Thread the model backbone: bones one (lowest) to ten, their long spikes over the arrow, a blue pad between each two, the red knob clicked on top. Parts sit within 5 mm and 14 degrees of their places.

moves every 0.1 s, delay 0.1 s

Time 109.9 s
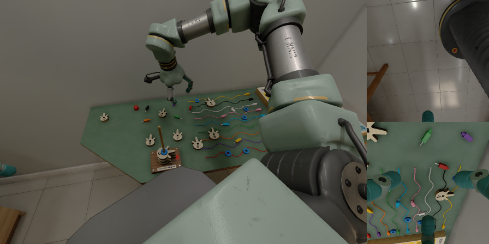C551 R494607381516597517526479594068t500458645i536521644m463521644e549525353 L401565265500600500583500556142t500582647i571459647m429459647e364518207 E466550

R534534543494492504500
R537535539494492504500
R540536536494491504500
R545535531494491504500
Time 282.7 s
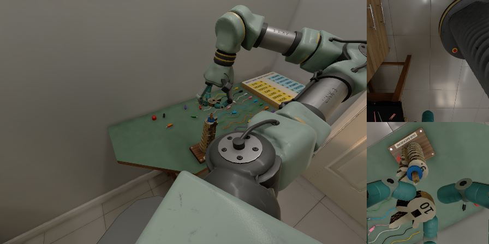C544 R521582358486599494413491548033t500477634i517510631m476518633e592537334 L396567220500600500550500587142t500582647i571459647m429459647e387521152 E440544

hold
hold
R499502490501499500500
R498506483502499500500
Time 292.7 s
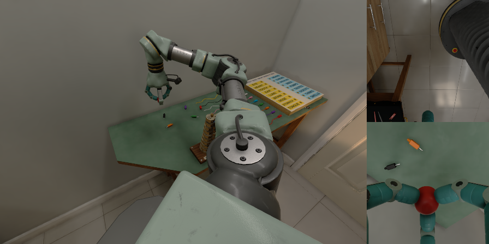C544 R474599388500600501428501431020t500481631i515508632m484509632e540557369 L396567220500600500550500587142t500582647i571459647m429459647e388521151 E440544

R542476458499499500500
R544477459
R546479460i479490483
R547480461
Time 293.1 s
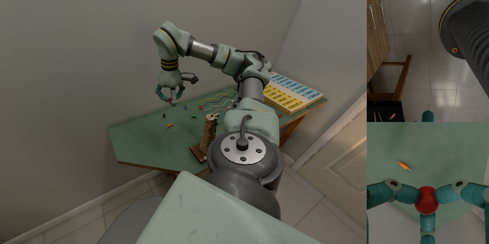C544 R489591374500600501429501430020t500481631i515508632m484509632e556553364 L396567220500600500550500587142t500582647i571459647m429459647e388521151 E440544

R549482464
R551482466
R554483470
R555483474
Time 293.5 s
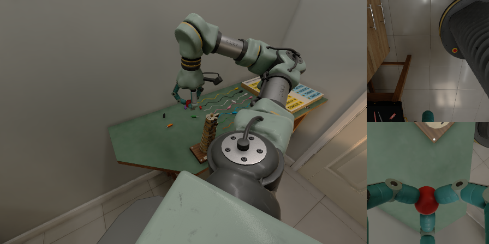C544 R507585362500600501429500430020t500481631i515508632m484509632e574547353 L396567220500600500550500587142t500582647i571459647m429459647e388521151 E440544

R550485481
R542488486e533494467
R526492492
hold
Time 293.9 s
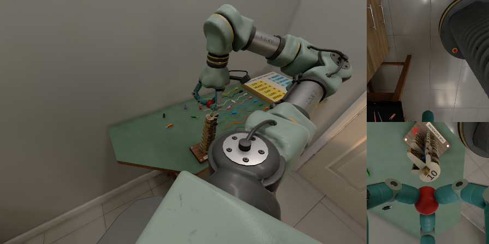C544 R522581357499600500428500430020t500481631i515508632m484509632e587544341 L396567220500600500550500587142t500582647i571459647m429459647e387521152 E440544

hold
hold
hold
R502507499
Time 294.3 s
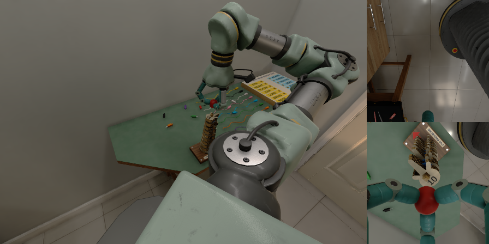C544 R523581356500600500429500430020t500481631i515508632m484509632e588544340 L396567220500600500550500587142t500582647i571459647m429459647e388520151 E440544

R503516500
R502520500
R501517500
R501512499
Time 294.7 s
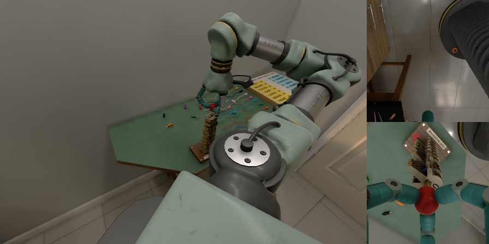C544 R523587357500600500429500430020t500481631i515508632m484509632e589546339 L396567220500600500550500587142t500582647i571459647m429459647e387520151 E440544

R501508499500501500500
R501505498
R500504499
R500504499
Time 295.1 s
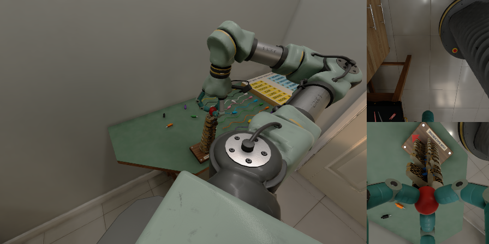C544 R524590357500600500428500431020t500481631i515508632m484509632e590547339 L396567220500600500550500587142t500582647i571459647m429459647e388520151 E440544

R500504499
R500504499
R501505499
R501506499
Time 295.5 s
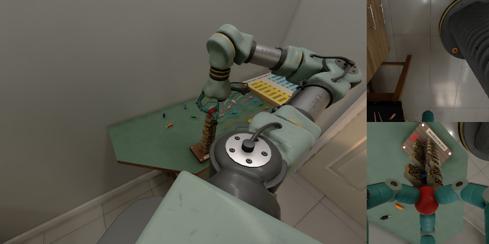C544 R523592357500600500428500431020t500481631i515508632m484509632e590547339 L396567220500600500550500587142t500582647i571459647m429459647e388520152 E440544

R501505499
R501505499
R501506499
hold
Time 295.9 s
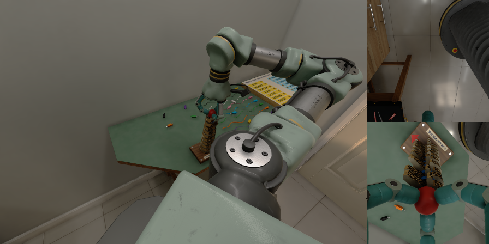C544 R523593357500600500428500431020t500481631i514508631m484509632e590548339 L396567220500600500550500587142t500582647i571459647m429459647e388521152 E440544

R501505500
hold
Rt500512494i479491484m521489484
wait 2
R502500500
R502496500
hold
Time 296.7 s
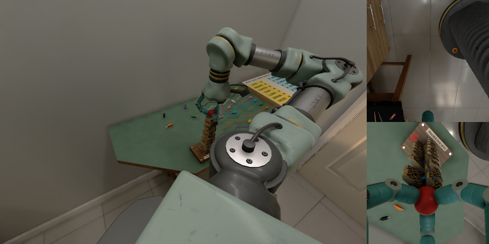C544 R523593357500600500428500431020t500481631i514508632m484509632e590547339 L396567220500600500550500587142t500582647i571459647m429459647e388520152 E440544

R501496499
Rt500512492i478490482m521488482
hold
hold
R501498498
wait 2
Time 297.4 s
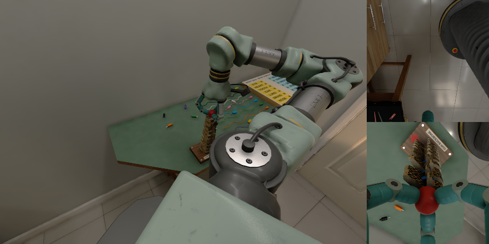C544 R524593356500600500428500431020t500482631i514509632m484509632e590547338 L396567220500600500550500587142t500582647i571459647m429459647e388520151 E440544

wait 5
Rt500509495i484493488m516491488
Rt500503499i495498497m505497497
Rt500499500i501500500m499500500
R500499499t500498500i502501500m498501500
R500499499t500497500i503501500m498501500
Rt500496500i505502500m497502500
Rt500489501i511506500m491505500
Rt500492501i509505500m493505500
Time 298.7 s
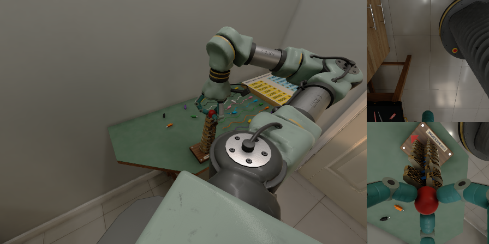C544 R523593357500600500428500431029t500477632i518511632m480511633e590547338 L396567220500600500550500587142t500582647i571459647m429459647e388520151 E440544

Rt500495500
hold
R501496499
R501487499
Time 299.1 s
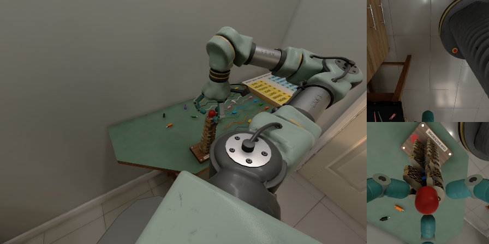C544 R523593357500600500428500431044t500470632i526515633m474515633e590547338 L396567220500600500550500587142t500582647i571459647m429459647e388520151 E440544

R502475497
R506460490
R509451483
R511452481
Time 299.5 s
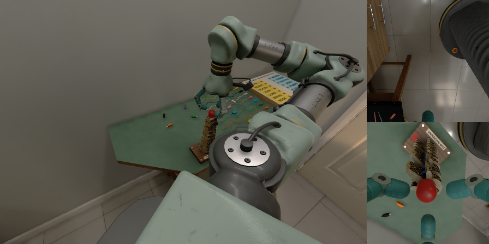C544 R525583355500600500428500431044t500470632i526515633m474515633e590543337 L396567220500600500550500587142t500582647i571459647m429459647e388520151 E440544

R509459483
R508464485e502477491
R507469488e502475489
R504479492e503480490
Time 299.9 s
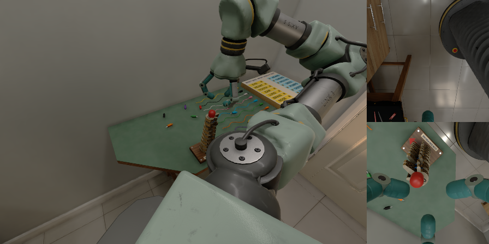C544 R528568349500600500428500431044t500470632i526515633m474515633e591535334 L396567220500600500550500587142t500582647i571459647m429459647e387520152 E440544

R502490495e500490496
hold
R501499499
hold
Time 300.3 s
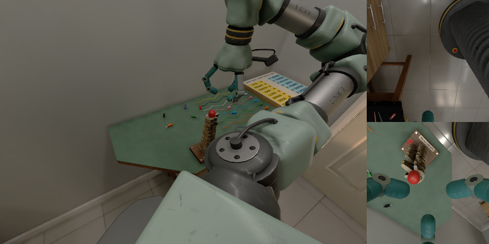C544 R528565348500600500428500431044t500470632i526515633m474515633e591532333 L396567220500600500550500587142t500582647i571459647m429459647e387521152 E440544

hold
hold
hold
R501499499
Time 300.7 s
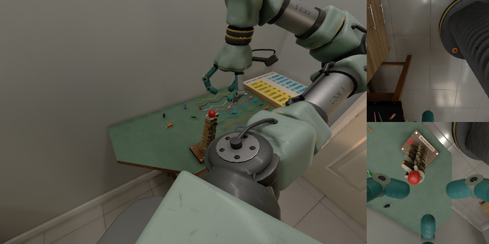C544 R528565348500600500428500431044t500470632i526515633m474515633e591532333 L396567220500600500550500587142t500582647i571459647m429459647e387521151 E440544

hold
hold
hold
hold
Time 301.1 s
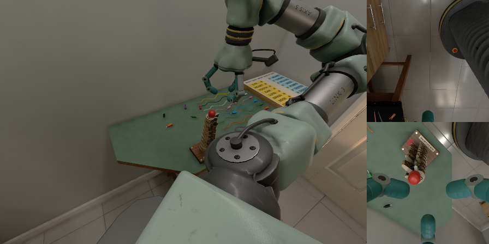C544 R529565348500600500428500431044t500470632i526515633m474515633e592532333 L396567220500600500550500587142t500582647i571459647m429459647e387521151 E440544

done
